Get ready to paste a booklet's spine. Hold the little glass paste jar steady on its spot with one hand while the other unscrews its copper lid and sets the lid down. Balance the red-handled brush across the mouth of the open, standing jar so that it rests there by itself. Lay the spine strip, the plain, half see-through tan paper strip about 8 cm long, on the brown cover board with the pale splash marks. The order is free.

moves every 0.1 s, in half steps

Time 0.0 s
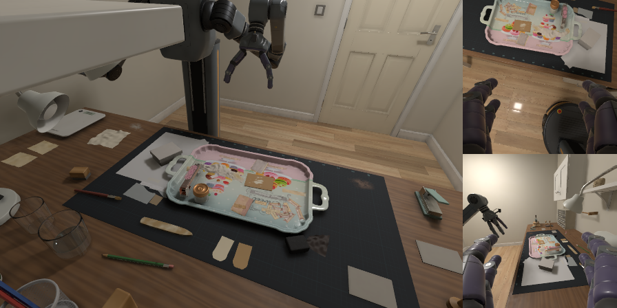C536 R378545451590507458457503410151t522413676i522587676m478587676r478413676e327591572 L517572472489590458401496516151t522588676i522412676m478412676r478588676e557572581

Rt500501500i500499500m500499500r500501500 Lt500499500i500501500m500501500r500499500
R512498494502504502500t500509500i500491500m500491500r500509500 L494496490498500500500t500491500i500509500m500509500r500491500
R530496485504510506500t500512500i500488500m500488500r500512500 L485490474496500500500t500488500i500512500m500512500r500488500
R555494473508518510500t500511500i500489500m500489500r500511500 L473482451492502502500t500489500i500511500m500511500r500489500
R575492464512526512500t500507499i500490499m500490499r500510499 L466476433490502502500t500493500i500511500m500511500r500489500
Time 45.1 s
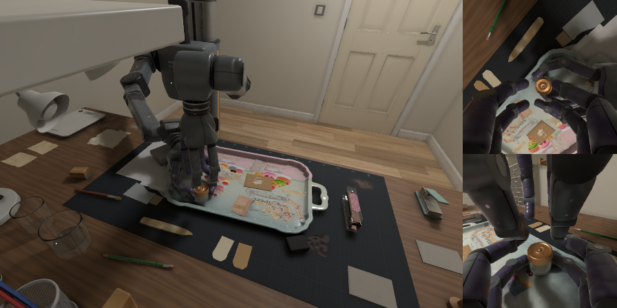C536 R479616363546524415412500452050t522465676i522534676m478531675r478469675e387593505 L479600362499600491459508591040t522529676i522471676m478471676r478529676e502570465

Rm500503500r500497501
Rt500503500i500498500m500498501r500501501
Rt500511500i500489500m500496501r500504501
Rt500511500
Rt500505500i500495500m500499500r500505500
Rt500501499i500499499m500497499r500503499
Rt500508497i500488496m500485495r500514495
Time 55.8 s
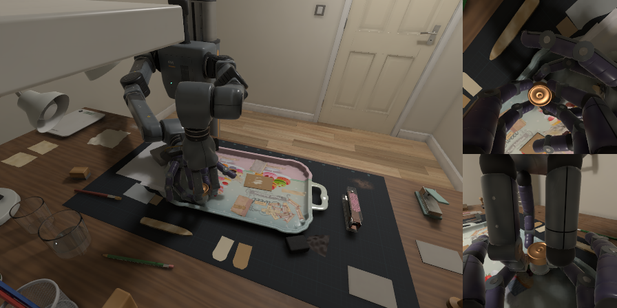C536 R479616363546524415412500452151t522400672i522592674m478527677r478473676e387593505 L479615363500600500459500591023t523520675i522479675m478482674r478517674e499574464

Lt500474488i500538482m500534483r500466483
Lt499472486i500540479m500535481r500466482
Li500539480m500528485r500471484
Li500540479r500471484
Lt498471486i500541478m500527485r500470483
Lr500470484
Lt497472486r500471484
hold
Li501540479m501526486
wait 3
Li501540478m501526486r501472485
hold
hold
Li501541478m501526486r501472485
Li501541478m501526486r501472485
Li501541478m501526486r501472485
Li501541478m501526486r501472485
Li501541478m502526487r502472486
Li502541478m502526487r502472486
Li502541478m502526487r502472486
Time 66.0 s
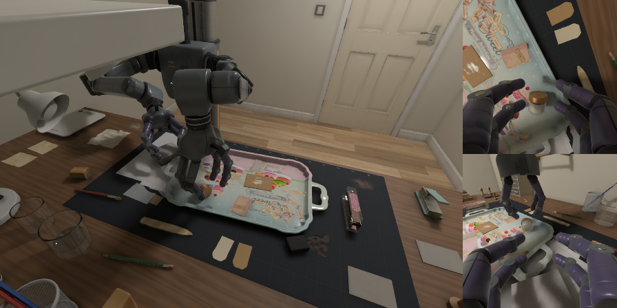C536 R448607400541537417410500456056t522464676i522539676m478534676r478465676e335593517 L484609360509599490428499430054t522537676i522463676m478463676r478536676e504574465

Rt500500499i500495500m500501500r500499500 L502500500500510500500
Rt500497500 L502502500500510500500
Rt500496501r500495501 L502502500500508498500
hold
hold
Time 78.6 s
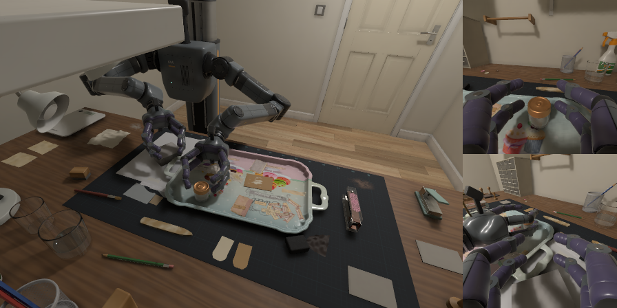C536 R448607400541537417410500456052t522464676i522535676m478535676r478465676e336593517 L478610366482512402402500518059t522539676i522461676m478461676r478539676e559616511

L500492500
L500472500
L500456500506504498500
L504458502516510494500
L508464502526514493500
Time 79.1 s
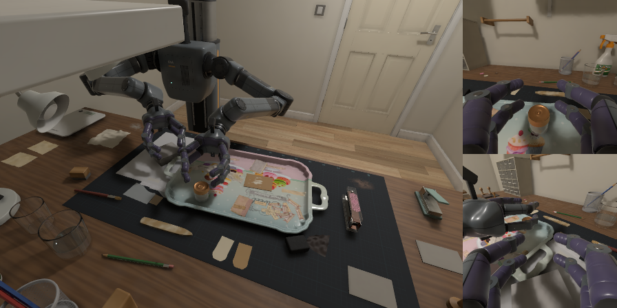C536 R448607400541537417410500456052t522464676i522535676m478535676r478465676e336593517 L478604366480516403402500520060t522540676i522461676m478461676r478539676e562607509

L512472500530516491500
L514478500530516491500
L512482500532518491500
L510482500532520489500
L506482500530520489500
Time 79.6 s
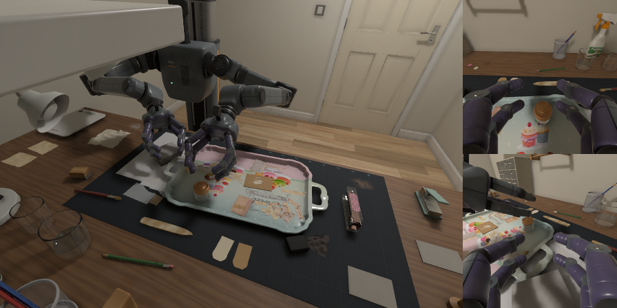C536 R449607400541537417410500456052t522464676i522535676m478535676r478465676e336593517 L481599366470544415406501534060t522540676i522461676m478461676r478539676e561598504

L502486500528518487500
L500490498524518483500
L496494496521520479500
L494494496519520476500
L494494496519520474500
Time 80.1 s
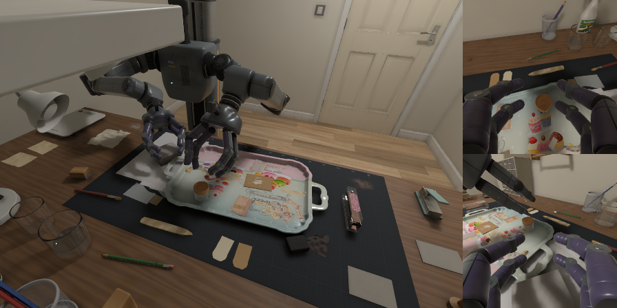C536 R449607400541537417410500456052t522464676i522535676m478535676r478465676e336593517 L481597366465567434415506552060t522540676i522461676m478461676r478539676e550600491

L494494496519518474500
L494496494519518474500
L494496494519520474500
R504500496 L494496496517520474500
R520502483496498498500 L492496496517518474500
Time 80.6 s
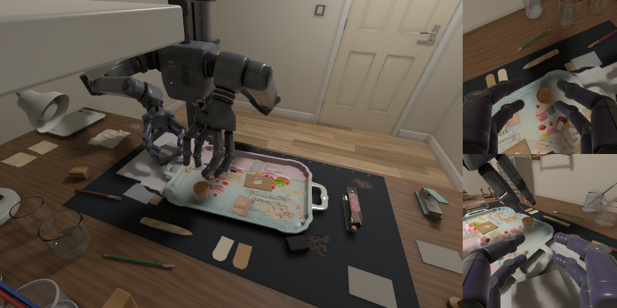C536 R449607399541537417410500456052t522464676i522535676m478535676r478465676e336593517 L480596366473586456430515570060t522540676i522461676m478461676r478539676e536594478

R539504467492496498500 L492496496517518474500
R557506452490496496500 L494496494519518474500
R570506442488496494500 L494496494517518474500
R570510440486496494500 L494496496515516476500
R558512444488498496500 L494498498513514480500
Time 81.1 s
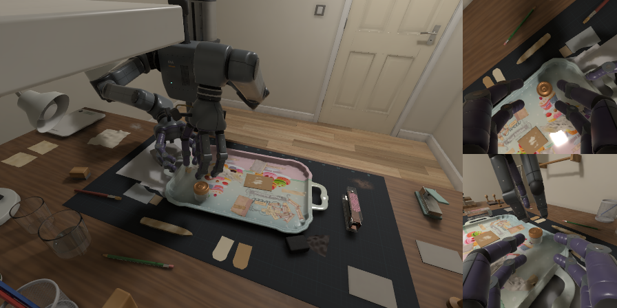C536 R464609386546528415412500452052t522464676i522535676m478535676r478465676e352595510 L479596365488596474448516584060t522540676i522461676m478461676r478539676e521582469

R539512453 L494496498510512484500
R525510465496500498500 L496496498508508488500
R515508472 L498498500506506492500
R511508476 L498498500504504494500
R513506478 L498500498502504492500
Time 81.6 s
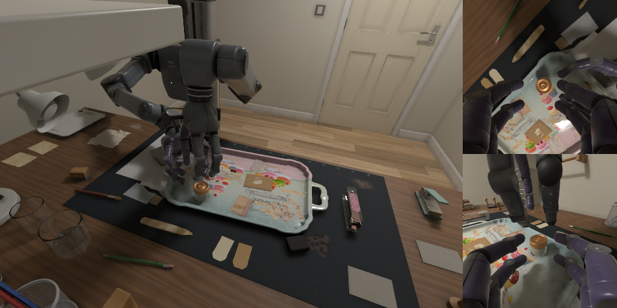C536 R472612376546524415412499452052t522464676i522535676m478535676r478465676e365595507 L478595365496598483456514589060t522540676i522461676m478461676r478539676e513576467

R510508482 L498498498502504494500
R504504490
hold
hold
hold
R508504488 Lt500495500i500504500m500505500r500495500
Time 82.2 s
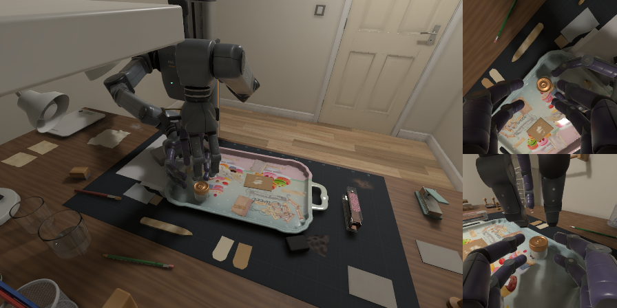C536 R473613374546524415412499452052t522464676i522535676m478535676r478465676e368595506 L478595364498599484458514590060t522540676i522461676m478461676r478539676e511574466

R517510474
R517510474 Lt500495500i500504500m500505500r500495500
R513506480500500498500 Lt500495500i500504500m500505500r500495500
R508504484 Li500504500m500504500r500496500
R508502484 Lt500500501i500500501m500501500r500499500
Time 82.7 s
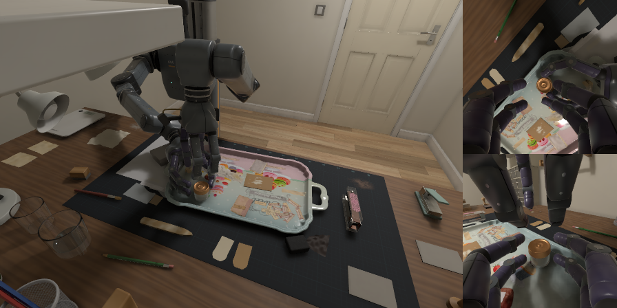C536 R477615368547524415412501452052t522464676i522535676m478535676r478465676e378593505 L478595364498599484458514590046t522532676i522467676m478468676r478532676e511574466

R508502482 Lt500494499i500509499m500509498r500491498
R510502484 Lt500499500i500503500m500501500r500499500
R504502490
hold
hold
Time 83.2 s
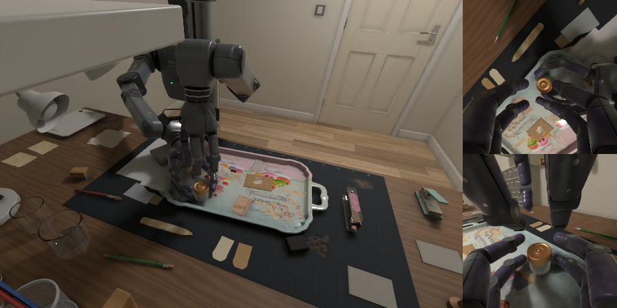C536 R479615365546524415412500452052t522464676i522535676m478535676r478465676e384592505 L478595364498599484458514590041t522530676i522470676m478470676r478530676e511574466

hold
Rt500504500i500496500m500496500r500504500 L500508500504500498500
Rt500512500i500488500m500488500r500512500 L500516500508500498500
Rt500505500i500496500m500496500r500504500 L500520500510502498500
Rt500508498i500487497m500488497r500512497 L500516500510502498500
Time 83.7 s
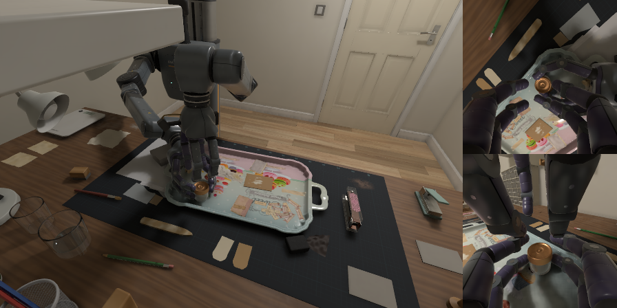C536 R479615365547524415412501452036t522473676i522528676m478529676r478470676e384592505 L478598364499599489459510591041t522530676i522470676m478470676r478530676e508573466

Rt500516493i500475490m500474490r500526490 L500508500
Rt500526488i500462482m500460481r500540481
Rt500522490i500469484m500458480r500542480
Rt500510496i500485493m500459481
Rt500504499i500495498m500467486r500534486
Rt500498501i500503502m500475491r500526491
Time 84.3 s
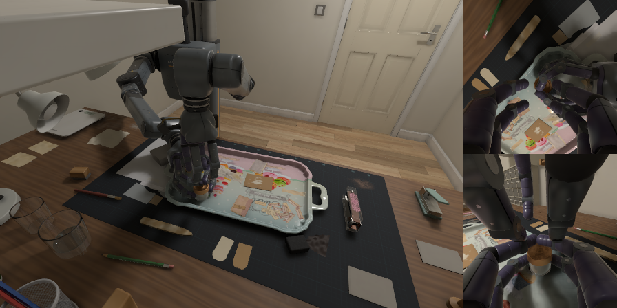C536 R479615365547524415412500452000t522489670i522503667m478527675r478472675e384592505 L479600364500600491459508591041t522530676i522470676m478470676r478530676e506572466

Rt500492503i500511504m500484495r500517495
Rt500486504i500519506m500493498r500507498
Rm500494499
Rt500503499i500497499m500480494r500520494
Rt500518493i500476489m500465485r500535485
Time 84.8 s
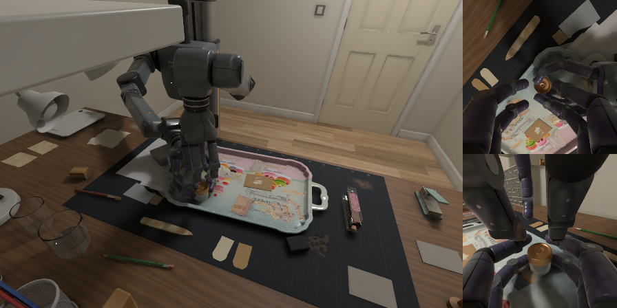C536 R479615365547524415412500452016t522480672i522515671m478527675r478472675e384592505 L479600364500600491459508591041t522530676i522470676m478470676r478530676e506572466

Rt500523490i500468484m500458480r500542480
Rt500515493i500478489r500542480
Rt500506497i500491496m500463483r500538483
Rt500500499i500500501m500471489r500530489
Rt500494502i500508503m500480493r500521493
Rt500488504i500516506m500489497r500512497
Rt500484506i500523508m500499500r500503500
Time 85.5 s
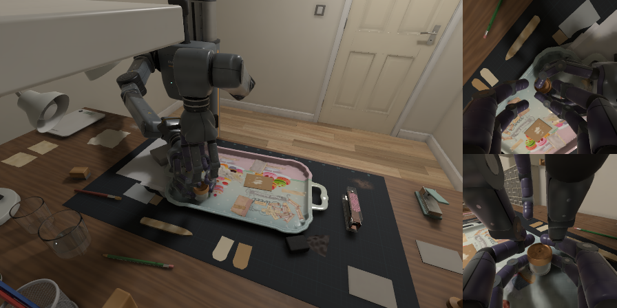C536 R479615365547524415412500452015t522480672i522514671m478528675r478472675e384592505 L479600364500600491459508591041t522530676i522470676m478470676r478530676e506572466

Rt500498501i500504502m500484495r500516495
Rt500515494i500481491m500468487r500532487
Rt500525488i500466482m500458479r500543479
Rt500518492i500475487
Rt500507498i500490496m500462483r500539483
Rt500501500i500499500m500470488r500531488
Rt500494502i500507503m500479493r500522492
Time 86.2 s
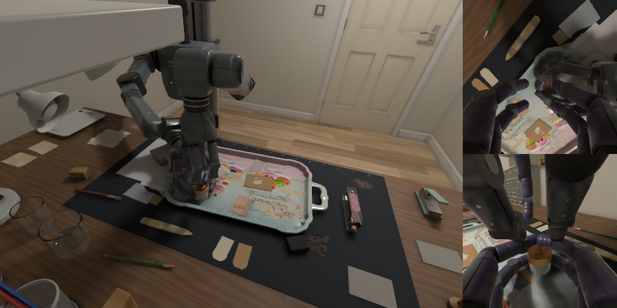C536 R479615365547524415412500452000t522489669i522504667m478527675r478472675e384592505 L479600364500600491459508591041t522530676i522470676m478470676r478530676e506572466

Rt500488504i500515506m500488497r500513497
Rt500484505i500522508m500498500r500503499
Rt500497501i500505502m500485495r500516495
Rt500514494i500482491m500469487r500532487
Rt500525489i500467482m500458479r500543479
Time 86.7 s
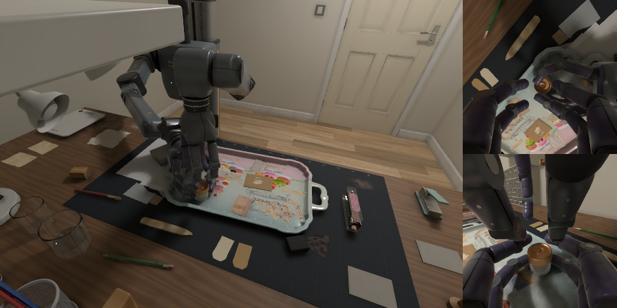C536 R479615365547524415412500452013t522482672i522513671m478527675r478472675e384592505 L479600364500600491459508591041t522530676i522470676m478470676r478530676e506572466

Rt500518492i500475487m500459480r500542480
Rt500506497i500490496m500462483r500539482
Rt500500501i500499501m500470489r500530488
Rt500494503i500507504m500479494r500522493
Rt500489504i500515506m500488497r500513497
Rt500484505i500522508m500497500r500503500
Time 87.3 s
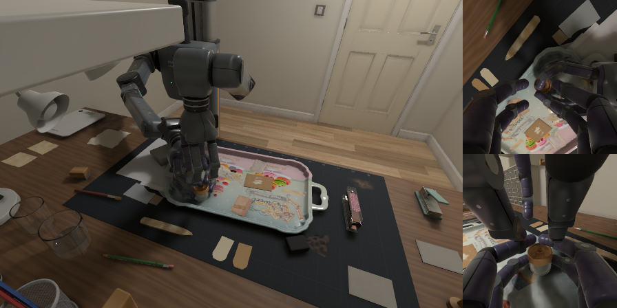C536 R479615365547524415412500452007t522483672i522510670m478528675r478472675e384592505 L479600364500600491459508591041t522530676i522470676m478470676r478530676e506572466

Rt500497501i500505502m500484496r500515496
Rt500514495i500482492m500469488r500531488
Rt500525489i500467482m500458480r500543479
Rt500518491i500475486
Rt500506497i500491496m500463483r500538483
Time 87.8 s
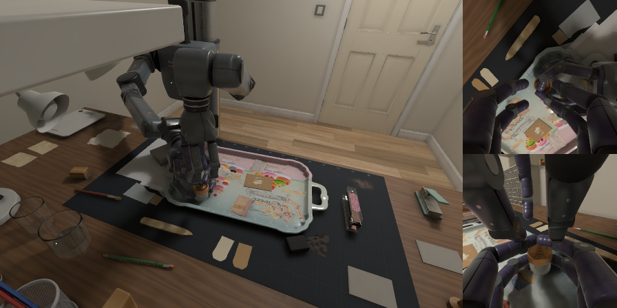C536 R479615365547524415412500452000t522490669i522503666m478527675r478473675e384592505 L479600364500600491459508591041t522530676i522470676m478470676r478530676e506572466

Rt500499500i500500501m500471488r500530488
Rt500493503i500508504m500479493r500521493
Rt500488504i500516506m500489497r500512497
Rm500489497r500511497
Rt500504498i500496498m500476491r500525491
Rt500518492i500476488m500462483r500539482
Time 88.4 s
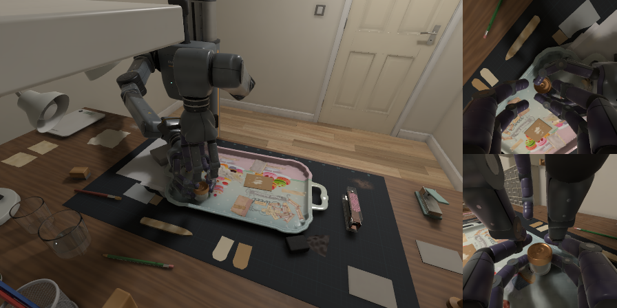C536 R479615365547524415412500452017t522480672i522516671m478528675r478472676e384592505 L479600364500600491459508591041t522530676i522470676m478470676r478530676e506572466

Rt500520492i500473486m500458480r500542480
Rt500512495i500483491r500542480
Rt500503499i500494498m500466485r500535485
Rt500497501i500502501m500474490r500526490
Rt500491504i500511505m500483495r500517495
Rt500486505i500519507m500493498r500508498
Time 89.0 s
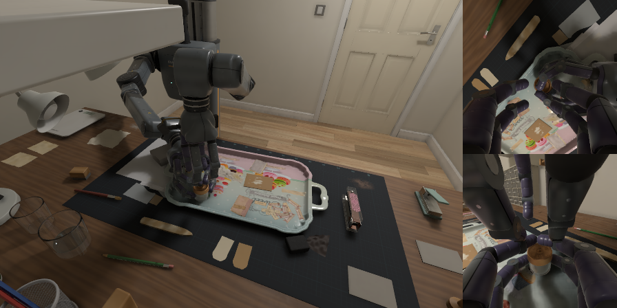C536 R479615365547524415412500452002t522486670i522507668m478527675r478472675e384592505 L479600364500600491459508591041t522530676i522470676m478470676r478530676e506572466

Ri500516506r500508498
Rt500505498i500495497m500478492r500523492
Rt500520492i500474487m500463484r500537484
Rt500522490i500469484m500458480r500542480
Ri500481490
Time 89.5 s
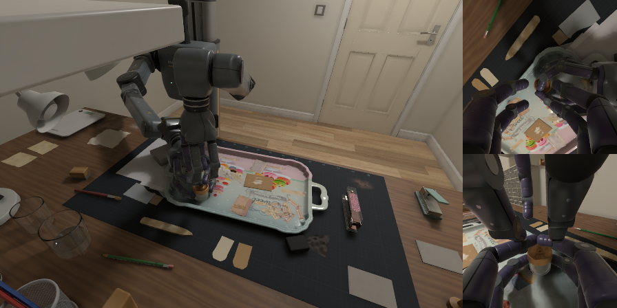C536 R479615365547524415412500452000t522490669i522503666m478527675r478472675e384592505 L479600364500600491459508591041t522530676i522470676m478470676r478530676e506572466

Rt500505497i500492497m500463484r500537483
Rt500499500i500501501m500472489r500529488
Rt500493502i500509504m500480493r500520493
Rt500488504i500517507m500490497r500511497
Rt500490504i500514506
Rt500505498i500494497m500474490r500526490
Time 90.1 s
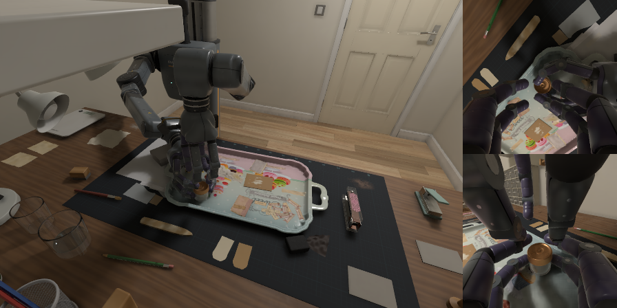C536 R479615365547524415412500452020t522478673i522517672m478528675r478472675e384592505 L479600364500600491459508591041t522530676i522470676m478470676r478530676e506572466

Rt500520491i500473485m500460481r500541480
Rt500520491i500473485m500458480r500542480
Rt500511495i500485492
Rt500504499i500495499m500466486r500534486
Rt500497502i500503503m500474491r500526491
Rt500491503i500511505m500483495r500517495
Rt500486504i500518506m500492498r500508498
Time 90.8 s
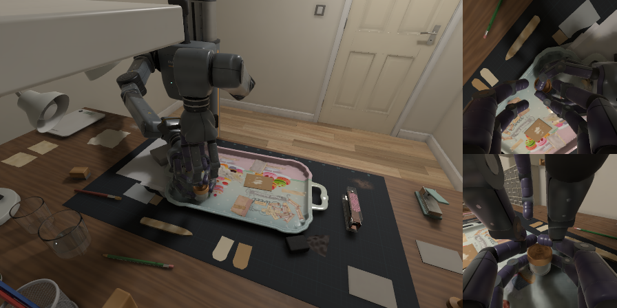C536 R479615365547524415412500452002t522486671i522507669m478527675r478472675e384592505 L479600364500600491459508591041t522530676i522470676m478470676r478530676e506572466

Ri500515505m500492498
Rt500505498i500494497m500477492r500524491
Rt500520492i500474487m500462483r500538483
Rt500522491i500471485m500459481r500541481
Rt500513495i500483492r500541481
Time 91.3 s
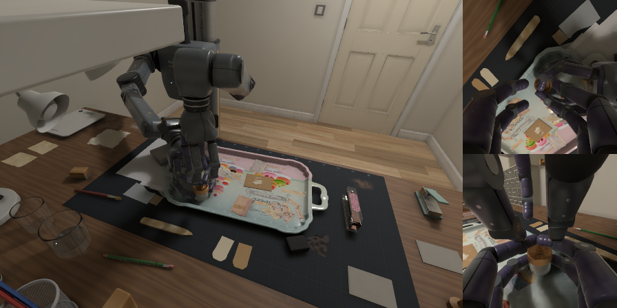C536 R479615365546524415412500452000t522489668i522503665m478527675r478472675e384592505 L479600364500600491459508591041t522530676i522470676m478470676r478530676e506572466

Rt500504498i500494498m500466485r500535485
Rt500498501i500502502m500474490r500526490
Rt500491503i500510505m500483495r500518495
Rt500486505i500519507m500492498r500508498
Rt500494503i500509504m500485496r500515496
Rt500510496i500488494m500470488r500530488
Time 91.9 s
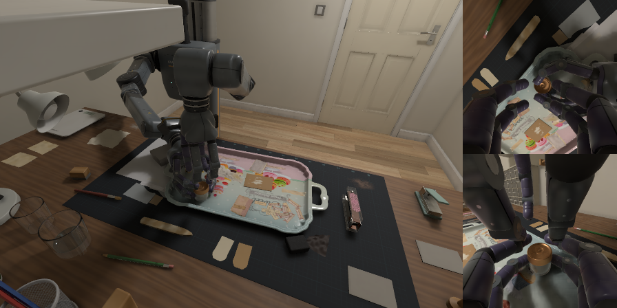C536 R479615365547524415412500452021t522477673i522517673m478528675r478472675e384592505 L479599364500600491459508591041t522530676i522470676m478470676r478530676e506572466

Rt500522490i500471484m500458480r500542480
Ri500475486r500542480
Rt500507497i500489495m500461482r500540482
Rt500501499i500498499m500469487r500532487
Rt500495502i500506503m500478492r500523492
Rt500489504i500514506m500487496r500514496
Rt500471507i500514506m500489497r500512497
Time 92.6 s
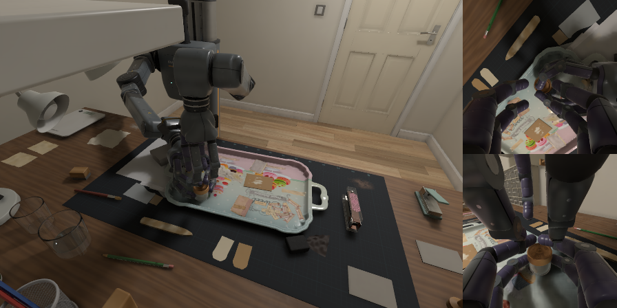C536 R479615365547524415412500452006t522484671i522509669m478527675r478472675e384592505 L479600364500600491459508591041t522530676i522470676m478470676r478530676e506572466

Rt500470506i500518506m500488497
Rt500472503i500518505
Rt500476500i500518504
Rt500481500i500518503
Rt500486500i500518502
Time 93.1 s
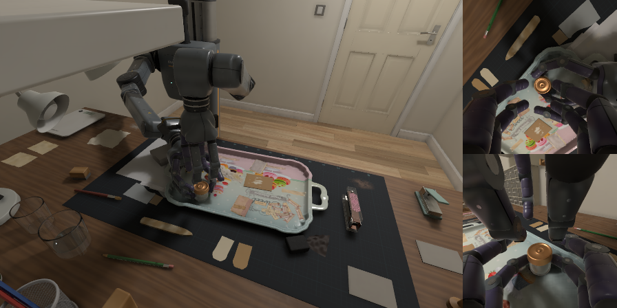C536 R479615365547524415412500452078t522439677i522536677m478528675r478472675e384592505 L479600364500600491459508591041t522530676i522470676m478470676r478530676e506572466

Rt500491500i500518501
Rt500492500i500518500
Rt500493500i500518499
Rt500493500i500518498
hold
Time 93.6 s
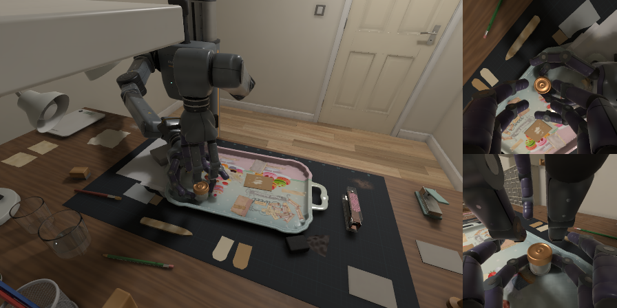C536 R479615365547524415412500452120t522426677i522564678m478528675r478472675e384592505 L479600364500600491459508591041t522530676i522470676m478470676r478530676e506572466

hold
hold
Rt500493499i500504501m500493502r500507502
Ri500507500m500488499r500511500
Rt500493500i500508500
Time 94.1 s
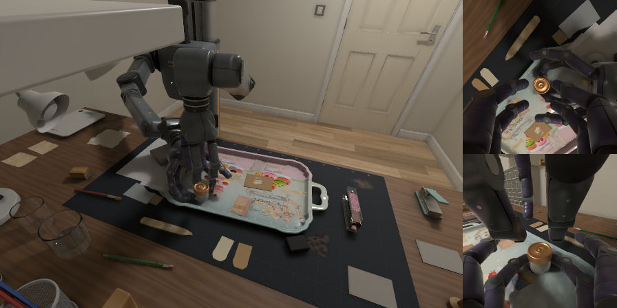C536 R479615365547524415412500452140t522417676i522576677m478528678r478471678e384592505 L479599364500600491459508591041t522530676i522470676m478470676r478530676e506572466

Rt500494500i500508499m500489498
Rt500493498i500508498r500511498
Rt500490497i500508499m500490499r500511499
Rt500490497i500507499r500510499
hold
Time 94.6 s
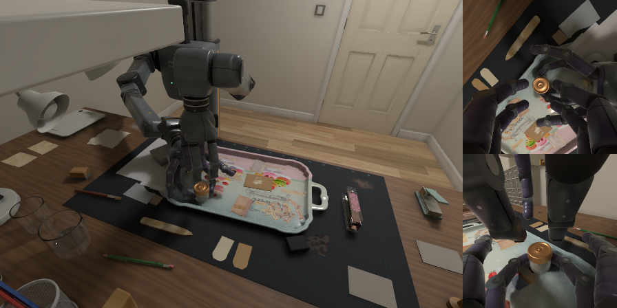C536 R479615365547524415412500452151t522403673i522588675m478528679r478471679e383592505 L479599364500600491459508591041t522530676i522470676m478470676r478530676e506572466

hold
Rt500514503i500493501m500492497r500509497
Rt500523503i500486501
Ri500487501
Rt500517500i500488500m500494498r500508497
Rt500518500i500489500
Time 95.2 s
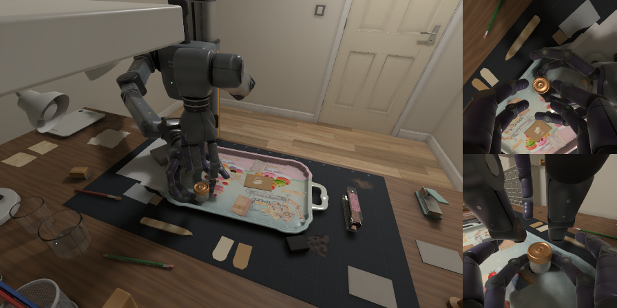C536 R479615365547524415412500452128t522427676i522573676m478528678r478471678e384592505 L479599364500600491459508591041t522530676i522470676m478470676r478530676e506572466

Rt500521500i500489500m500494498r500507498
Rt500518500i500489500m500494498r500506498
Rt500513500i500489500
Rt500512500i500489500m500495498
Rt500512500i500489500r500505498
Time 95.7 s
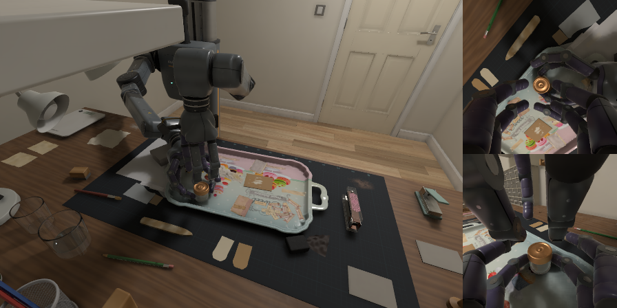C536 R479615365547524415412500452083t522454676i522556676m478529677r478471678e384592505 L479599364500600491459508591041t522530676i522470676m478470676r478530676e506572466

Rt500512500i500488500m500496499
Rt500505500i500488500m500497499
Rt500504500i500488500r500504499
Rt500501500i500493500
Rt500502500i500492500m500505499r500494499
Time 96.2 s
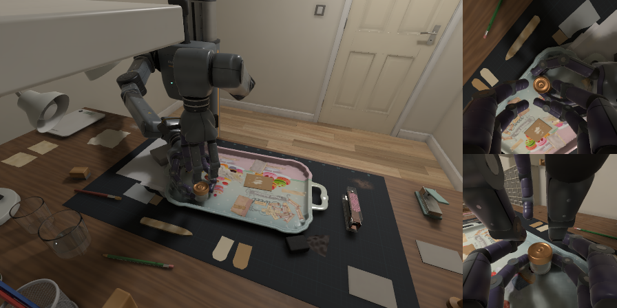C536 R479615365547524415412500452055t522465676i522539676m478529677r478471677e384592505 L479599364500600491459508591041t522530676i522470676m478470676r478530676e506572466

Rm500506499r500493499
Rm500506499r500493499
Rm500502500r500498500
Rm500499500r500501500
hold
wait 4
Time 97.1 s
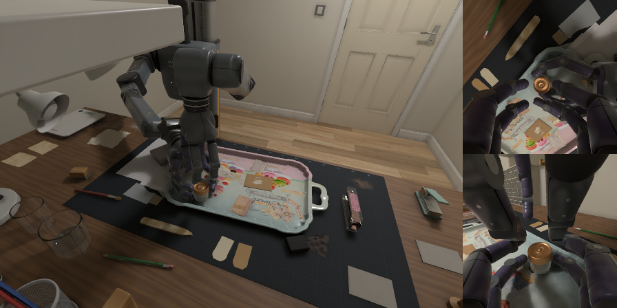C536 R479615365547524415412500452048t522466676i522534676m478534676r478466676e384592505 L479599364500600491459508591041t522530676i522470676m478470676r478530676e506572466

R502498498t500506500i500494500m500495500r500505500
R502498496
Rt500506500i500494500m500495500r500505500
Rt500505500i500494500m500495500r500505500
R500500500t500503499i500496499m500496499r500505499
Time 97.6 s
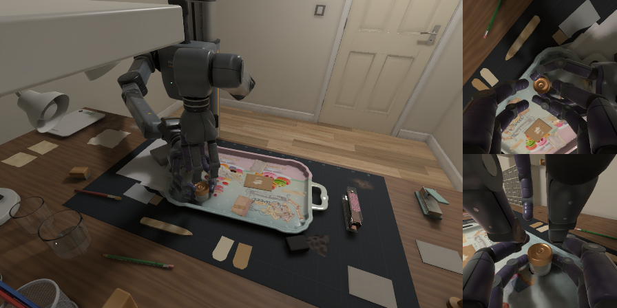C536 R479615364547524415412500452034t522474676i522527676m478529676r478471676e385592505 L479600364500600491459508591041t522530676i522470676m478470676r478530676e506572466

Rt500511496i500484494m500482494r500518494
Rt500518492i500473488m500470488r500530488
Rt500517493i500475489m500469487r500532487
Rt500507497i500489496m500473490r500527490
Rt500486506i500520509m500496501r500504501
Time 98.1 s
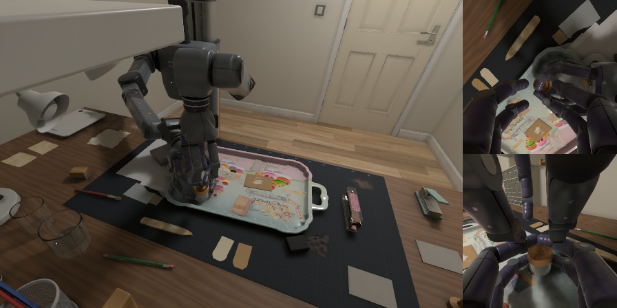C536 R479615364547524415412500452000t522489670i522504668m478527675r478472675e385592505 L479600364500600491459508591041t522530676i522470676m478470676r478530676e506572466

Rr500505501
Rm500494500r500506500
Rt500497501i500506501m500493499r500507499
Rm500492498r500508498
Rm500491498r500509498
Rm500490498r500510497
Rm500489498r500511497
Rm500489497
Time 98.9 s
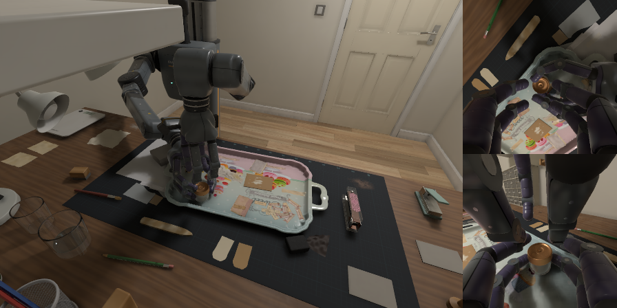C536 R479615364547524415412500452029t522476676i522524676m478528677r478472677e385592505 L479599364500600491459508591041t522530676i522470676m478470676r478530676e506572466

Rm500488497r500512496
Rm500487496r500513496
Rr500514496
Rm500486496r500514496
Rr500515495
Rm500485495r500516495
Rm500484495
Rr500517494
Rm500483494r500518494
Rm500482494
Rm500481494r500519494
Rm500481494
Rm500480493r500520493
Rr500521493
Rm500479493
Rm500478492r500522492
Rr500523492
Rm500477492
Rr500524492
Rm500476491
Rm500475491r500525491
Rr500526491
Rm500474491
Rr500527490
Rm500473490
Rr500528490
Rm500472490
Rr500529489
Rm500471489r500530489
hold
Rm500470489r500531488
Rm500469488
Rr500532487
Rm500468488
Rr500533487
Rm500467487
Rr500534486
hold
Rm500466486r500535486
hold
Rm500465486r500536485
Rm500464485
Rr500537484
hold
Rm500463484r500538484
hold
Rm500462484r500539483
hold
Rm500461483
Rr500540482
Rm500460482
Rr500541482
Rm500459482r500541481
hold
Rm500458481
hold
Rr500542481
hold
Rr500542480
hold
Rt500485500i500511500
Rt500475502i500517503
